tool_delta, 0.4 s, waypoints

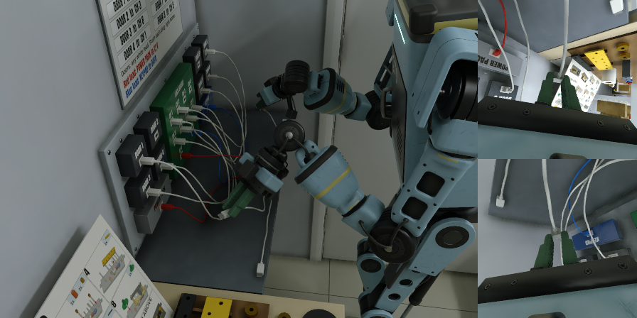R 41 690 1234, -45 70 55, -78 0 -62, 15. L -51 674 733, -65 65 -40, 52 -1 -86, 15. Base. Camera 1630, -3 59 81, 100 5 0

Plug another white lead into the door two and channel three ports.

R466596400465500466485 L427438418538496531485 B500500500
